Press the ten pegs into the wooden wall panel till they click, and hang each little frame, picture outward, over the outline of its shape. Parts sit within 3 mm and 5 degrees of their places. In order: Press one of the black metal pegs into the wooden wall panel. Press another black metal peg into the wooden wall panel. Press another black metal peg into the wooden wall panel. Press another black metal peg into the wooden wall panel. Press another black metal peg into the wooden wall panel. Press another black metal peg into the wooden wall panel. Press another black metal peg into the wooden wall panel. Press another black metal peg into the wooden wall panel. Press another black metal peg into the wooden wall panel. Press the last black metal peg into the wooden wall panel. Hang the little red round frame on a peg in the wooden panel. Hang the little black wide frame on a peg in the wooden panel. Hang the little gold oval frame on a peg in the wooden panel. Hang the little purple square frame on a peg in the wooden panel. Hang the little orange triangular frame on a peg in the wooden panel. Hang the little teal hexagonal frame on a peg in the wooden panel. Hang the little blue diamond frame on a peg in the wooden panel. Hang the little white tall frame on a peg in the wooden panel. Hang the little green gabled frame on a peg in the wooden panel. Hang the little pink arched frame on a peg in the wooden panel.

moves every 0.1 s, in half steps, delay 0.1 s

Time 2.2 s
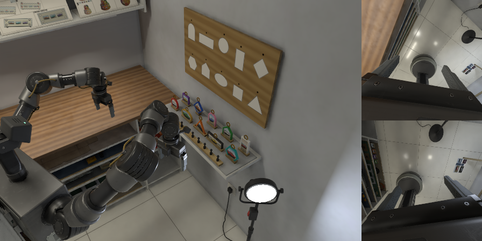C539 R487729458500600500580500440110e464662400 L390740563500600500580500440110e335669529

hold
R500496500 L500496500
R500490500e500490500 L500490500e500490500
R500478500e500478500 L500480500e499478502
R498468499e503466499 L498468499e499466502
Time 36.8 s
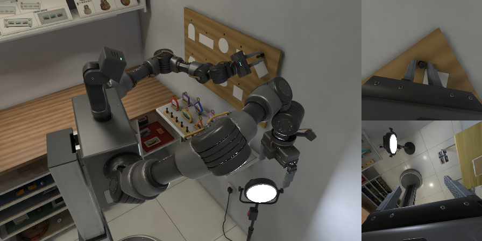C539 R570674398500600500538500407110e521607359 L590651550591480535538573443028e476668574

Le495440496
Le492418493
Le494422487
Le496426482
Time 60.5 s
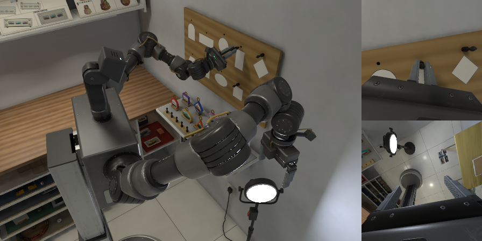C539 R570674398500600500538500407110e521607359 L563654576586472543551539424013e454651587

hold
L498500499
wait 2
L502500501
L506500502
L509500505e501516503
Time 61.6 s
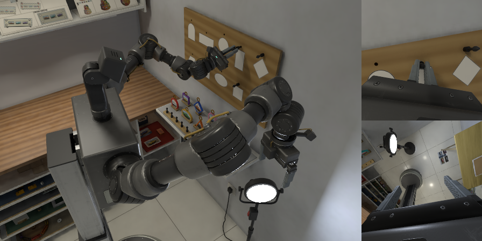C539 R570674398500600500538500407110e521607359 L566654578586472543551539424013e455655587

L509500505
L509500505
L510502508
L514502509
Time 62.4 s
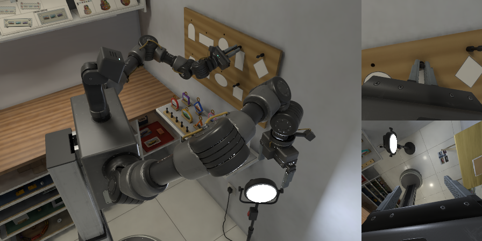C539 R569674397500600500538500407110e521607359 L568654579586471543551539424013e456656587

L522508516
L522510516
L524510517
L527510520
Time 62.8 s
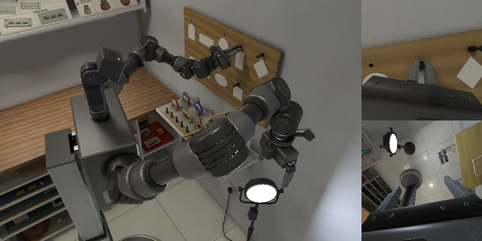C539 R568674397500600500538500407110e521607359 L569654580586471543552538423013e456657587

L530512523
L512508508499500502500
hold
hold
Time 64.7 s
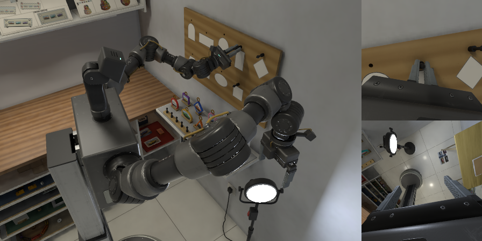C539 R570674398500600500538500407110e521607359 L569654580586471543551539423013e455657587

hold
L500500500500500500515
hold
hold
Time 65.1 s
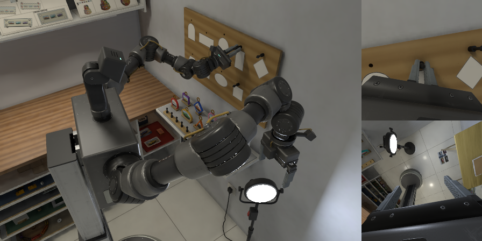C539 R570674398500600500538500407110e521607359 L569654580586471543551539423027e455657587

hold
hold
L482502490
L456506474
L434522465496498505500e482514515
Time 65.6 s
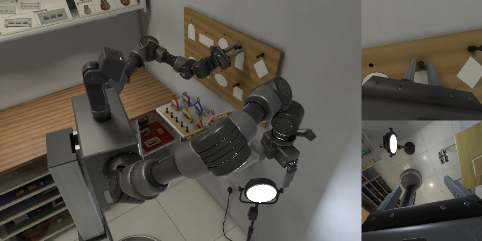C539 R570674398500600500538500407110e521607359 L567655579586471543551539423028e454657588

L421544465492498512500e480528516
L424574474485498518500e476544519
L437598491481496525500
L458602500480496527500
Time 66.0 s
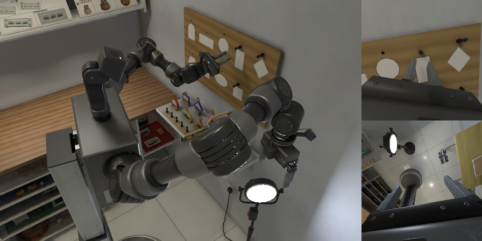C539 R570674398500600500538500407110e521607359 L552666572588483545548538421028e449664592

L470584502481498523500
L474572502485498520500e448566522
L473564499485498518500e450586517
L475556500489500515500e456588510
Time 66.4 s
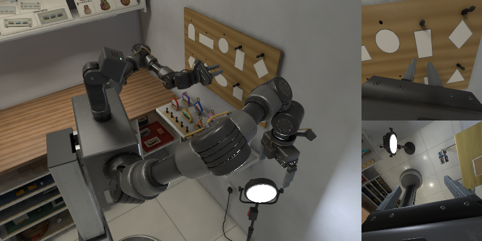C539 R570674398500600500538500407110e521607359 L546683572588503548544535417028e439677596

L479546499491500514500e470584502
L484542499492500512500e486582493
L485540499492500512500e504588482
L485540501492500512500e520596471
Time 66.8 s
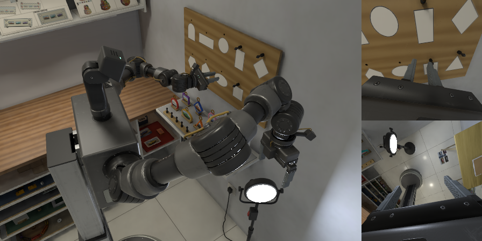C539 R570674398500600500538500407110e521607359 L542692572587514547541533415028e436694595

L484542503492498512500e537596460
L484542505492498512500e548574457
L486544504492498512500e546514478
L487542502492498512500e533444507
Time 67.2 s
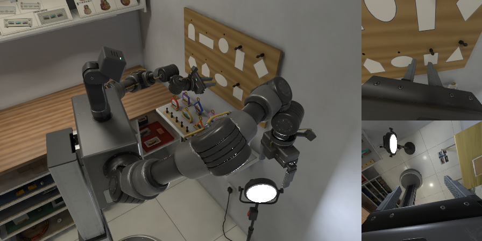C539 R570674398500600500538500407110e521607359 L538700572585524546538531413028e443707588

L486540504492498512500e516404522
L483542507491496514500e504408525
L475558506487496519500e498428518
L463586504481498525500e485446514
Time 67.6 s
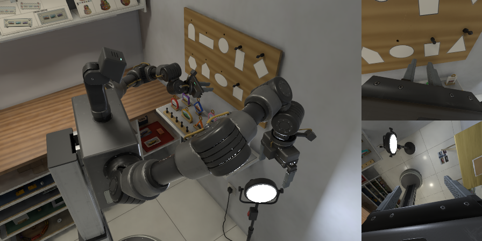C539 R570674398500600500538500407110e521606359 L535709573582533546538529412028e444690593

L453610503476498532500e478460516
L451616502474498533500e472468514
L449614500474496533500e475478512
L448614499474498533500e470496509
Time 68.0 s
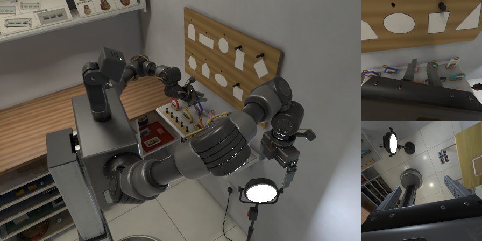C539 R570674398500600500538500407110e521607359 L524734573570560539534521408028e439684596

L448612497474498533500
L448614497474498533500
L448612497474498533500
L450610498476498534500
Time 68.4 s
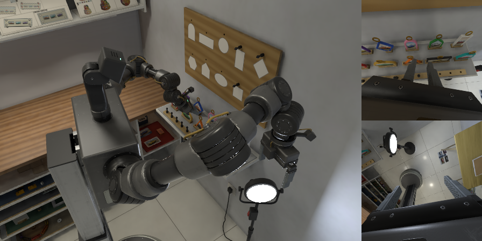C539 R570674398500600500538500407110e521607359 L515754572555578529532512406028e434689597

L460608499476498532500
L477604499477498530500
L492590499478498526500
L502568501485498520500
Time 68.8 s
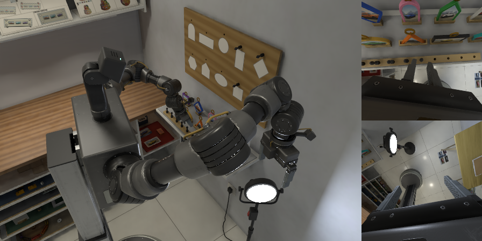C539 R570674398500600500538500407110e521607359 L508776572536592516532504405028e435696595

L504540501492500512500
L502516501496500505500
hold
hold
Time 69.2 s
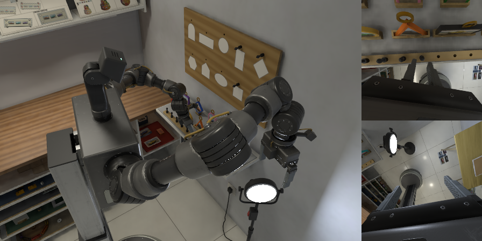C539 R570674398500600500538500407110e521607359 L509783573529595510532500405028e437698593

hold
hold
hold
hold
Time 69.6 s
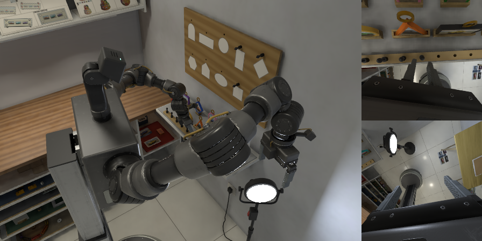C539 R570674398500600500538500407110e521607359 L509783572529595510532500405028e437698593

hold
L500500500
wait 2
L510524501500500500496
L516548503
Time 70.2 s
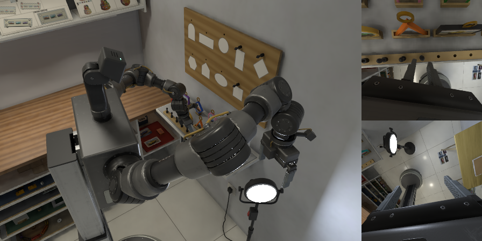C539 R570674398500600500538500407110e521607359 L510786573529595510532500405027e438699593

L517554506
L513542505
L508524503
hold
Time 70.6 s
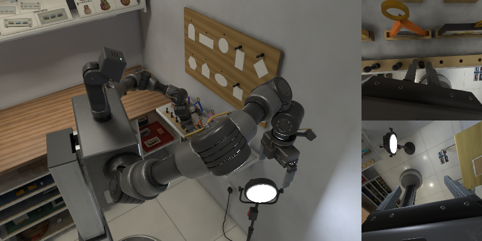C539 R570674398500600500538500407110e521607359 L512794574529595510532500405024e440704591

L500500500
L500498500500500500476
hold
hold
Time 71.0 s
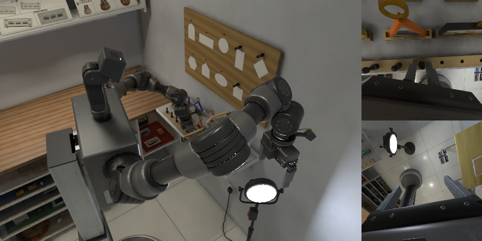C539 R570674398500600500538500407110e521607359 L512794574529595510532500405017e440704591

hold
hold
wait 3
L499470497
L499440497501500496500
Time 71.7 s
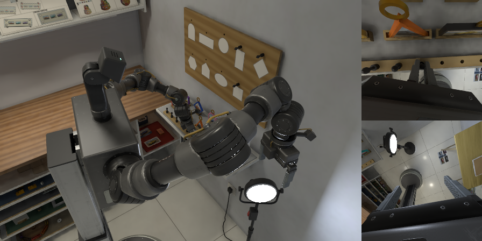C539 R570674398500600500538500407110e521607359 L512792573529595510532500405013e440703591

L502416501507498486500
L505410504515498475500
L508412507519498469500e459468522
L510420508521500465500
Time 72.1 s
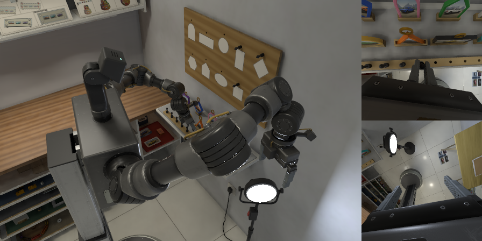C539 R570674398500600500538500407110e521607359 L513774574543589519534504406013e434697595

L513424511521500465500
L516426514522498465500
L518426515522498465500
L520426515521498463500
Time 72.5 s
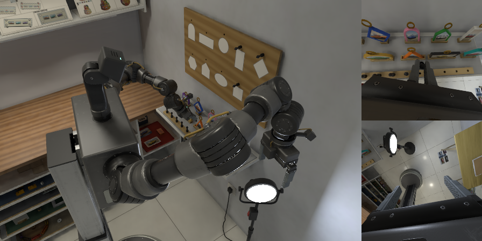C539 R570674398500600500538500407110e521607359 L517759577562572532536510407013e425694597

L521426518521500463500
L521428518521500465500
L523428520522500465500e451532496
L524432523520498467500e462548489
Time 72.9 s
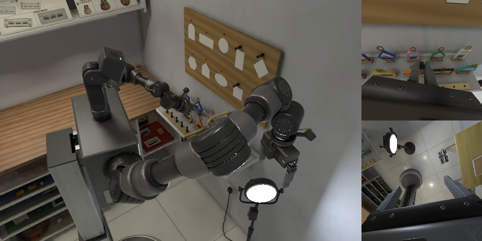C539 R570674398500600500538500407110e521607359 L521745580577550540539514409013e416697598

L524432527520498467500e480554485
L528428531523498463500e501550484
L531428534526498462500e516544484
L530428536526498462500e522540484
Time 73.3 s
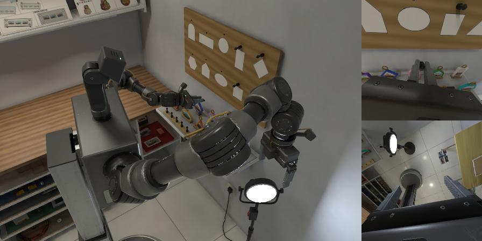C539 R570674398500600500538500407110e521607359 L527729587586521547544517412013e414706595

L531428534524498462500
L529428533523498463500
L529428531523498463500
L530428529523498463500
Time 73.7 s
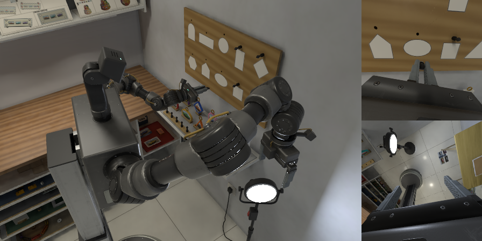C539 R570674398500600500538500407110e521607359 L532716593587495549549519415013e419712592

L539434534521498465500
L552442541519498469500
L554460540513498479500
L546480533e538494494
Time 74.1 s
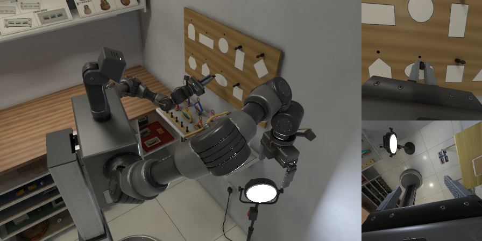C539 R570674398500600500538500407110e521607359 L543704601582470548555519419013e428715590

L529494520501500498500
L512498508
hold
hold
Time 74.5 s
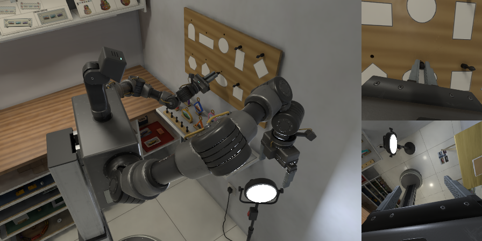C539 R570674398500600500538500407110e521607359 L545704603582470548555519419013e431714589

hold
hold
hold
hold
hold
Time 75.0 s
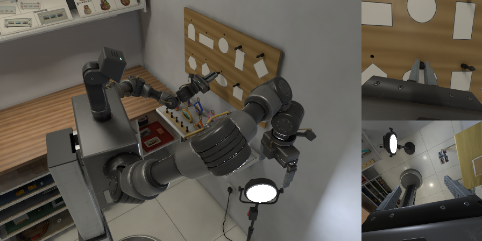C539 R570674398500600500538500407110e521607359 L545704603582470548555519418013e431714589

L501500503
L504500506
L508498507
L511498506
L511500506
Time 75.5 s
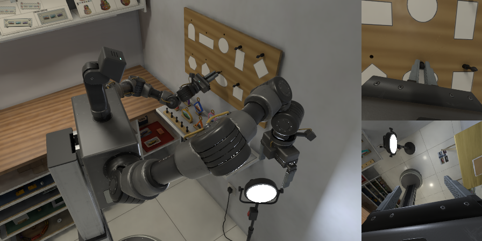C539 R570674398500600500538500407110e521607359 L547704604582470548555519418013e431714589

L511500506
L511500506
L509500505
L511502506
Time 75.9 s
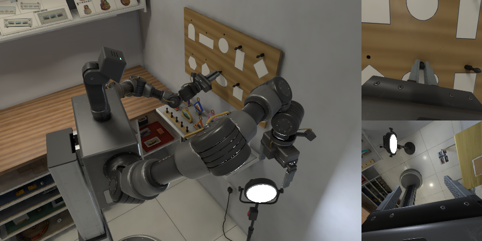C539 R570674398500600500538500407110e521607359 L549704606582470548555519419013e433714589

L512502508
L514504509
L514504509
L517506512
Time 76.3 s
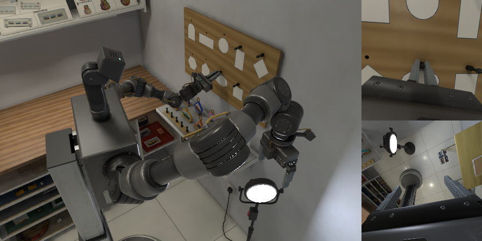C539 R569674398500600500538500407110e521607359 L550704606582469548555519419013e434714588

L521506513
L523506514
L521508513
L524508517
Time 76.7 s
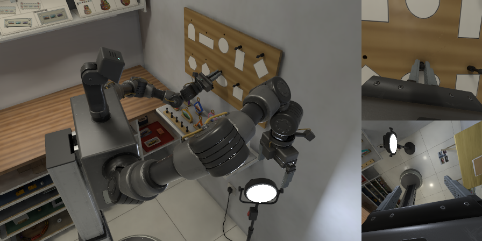C539 R569674397500600500538500407110e521607359 L551704607582469548555519418013e435714588

L528510518
L509506505499500502500
hold
hold
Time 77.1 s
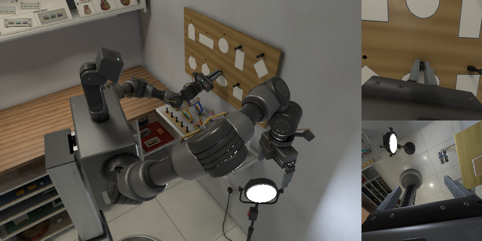C539 R569674398500600500538500407110e521607359 L551704607582469548555519418013e435714588

hold
hold
hold
L506502502
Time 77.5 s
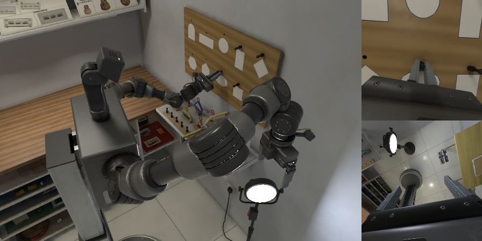C539 R569674398500600500538500407110e521607359 L551704607582469548555519418013e435714588

L503500499
L501500498
L498500499
R500500500
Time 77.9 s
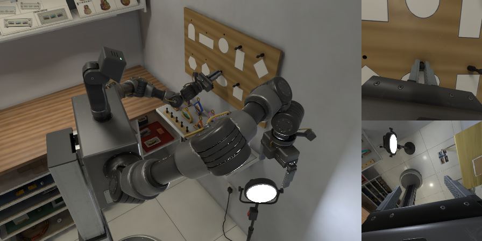C539 R570674398500600500538500407110e521607359 L551704607582469548555519418013e434714588

hold
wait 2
L498500499500500500515
hold
hold
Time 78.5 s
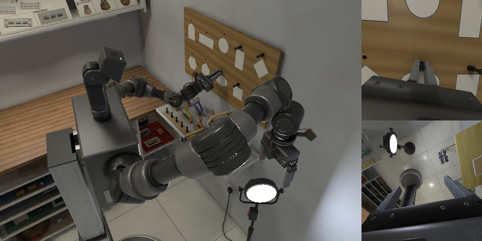C539 R570674398500600500538500407110e521607359 L551704607582469548555519418017e434714588

hold
L497500497
L477504481
L452512469499500504500
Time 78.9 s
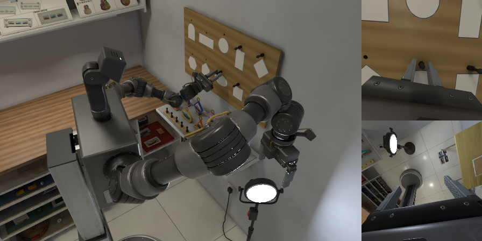C539 R570674398500600500538500407110e521607359 L549705606582470548555519418028e433714588

L433530462492500512500
R496498499 L430548463485500520500e442492516
L438562470480498527500e448486516
L454566480479498531500
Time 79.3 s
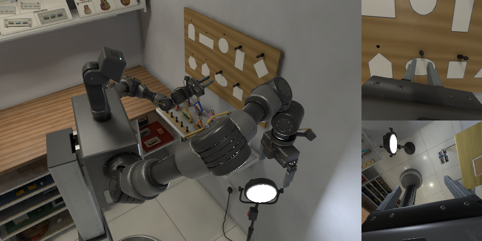C539 R569674398500600500538500407110e521607359 L535715598585488551552518417028e422713591

L463570485478498533500
L464570488476498532500
L461570485476500534500
L459568484476500534500
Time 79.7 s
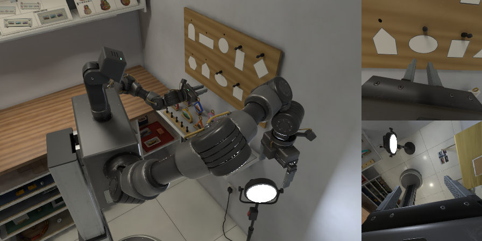C539 R570674398500600500538500407110e521607359 L528728595585513551550516415028e414709594

L457568483476498532500
L459568484476498532500
L460568482476500534500
L459566484476500534500
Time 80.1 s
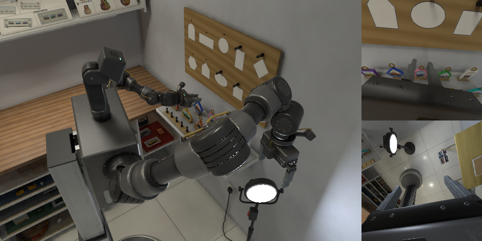C539 R570674398500600500538500407110e521607359 L519743591577542547547512412028e408702596

L455568483476498534500e505464510
L455568484476498534500e516472510
L455568483476498534500
L455568483476498534500
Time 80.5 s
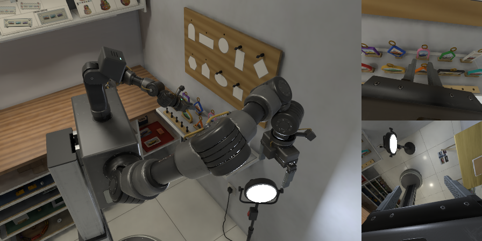C539 R570674398500600500538500407110e521607359 L511755588566563540546508412028e410697598

L457568483476498534500
L459568484476498534500
L467568485476500534500
L475566487476500534500
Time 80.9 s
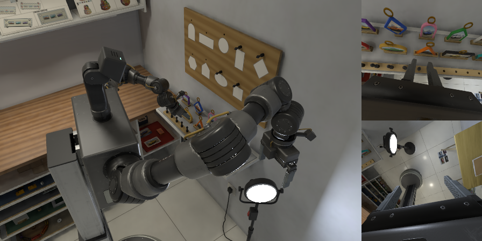C539 R570674398500600500538500407110e521607359 L502770585547584527545504411028e415698598

L486566493476498532500
L495562496479498531500
L501550498483500524500
L503534499488500517500
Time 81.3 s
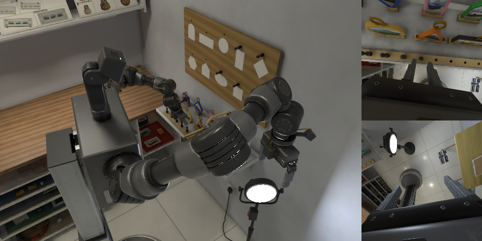C539 R570674398500600500538500407110e521607359 L501781584531594516545500411028e424701596

L502516501
hold
hold
hold
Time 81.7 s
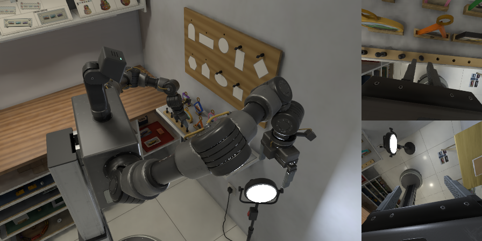C539 R570674398500600500538500407110e521607359 L501783584528595514546499411028e426702595

L500500500
hold
hold
hold
hold
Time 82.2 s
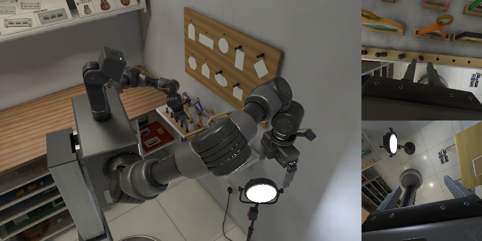C539 R570674398500600500538500407110e521607359 L501783584528595514546500411028e426702595

hold
hold
L498500499
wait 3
L507524504499500502497e512506496
L514546507e518516491
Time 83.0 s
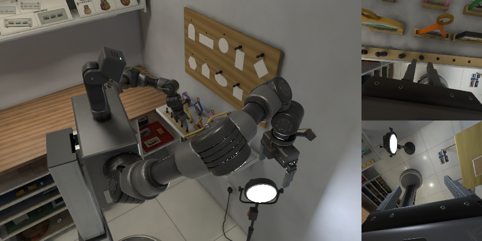C539 R570674398500600500538500407110e521607359 L501784584528595514546500411028e426702595

L516552508502498501500
L512542508
L507526504
hold
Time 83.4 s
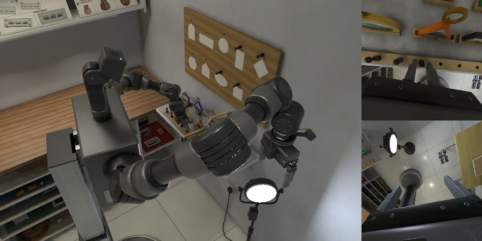C539 R570674398500600500538500407110e521607359 L504793586527595514546501411025e429707593

hold
L498498499500500500475
hold
hold
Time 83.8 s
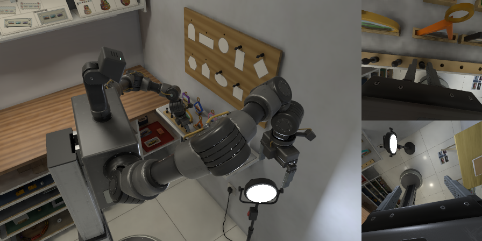C539 R570674398500600500538500407110e521607359 L504794586527595515546501411016e429707593

hold
hold
hold
L503472499
L503442499499500496500
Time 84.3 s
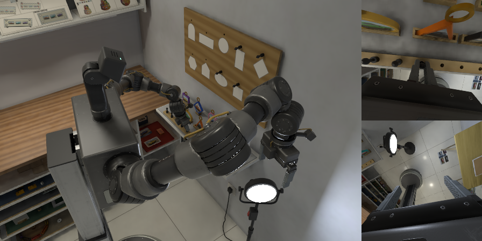C539 R570674398500600500538500407110e521607359 L504792586527595515546500411013e429706593

L504412501504500489500
L504398501510500482500
L509386503515498474500
L513384506519498469500e460456518
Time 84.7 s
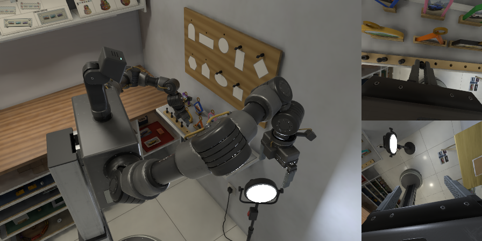C539 R570674398500600500538500407110e521607359 L505772586538590521547500412013e423698597

L516386508520498467500
L522384510520498467500
L526386509520498467500
L530384510521498465500
